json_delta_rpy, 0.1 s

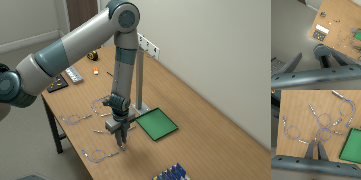R 303 -510 34, 0 -1 -100, 89 -46 1, 16. L 519 130 594, 0 0 -100, 0 -100 0, 128. Camera -414 -867 1039, 70 29 -65, 39 -92 1

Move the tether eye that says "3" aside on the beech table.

{"right": {"position": {"x": 0.4, "y": 0.9, "z": -4.9}}, "left": {"position": {"x": 0.0, "y": 0.1, "z": 0.0}}}
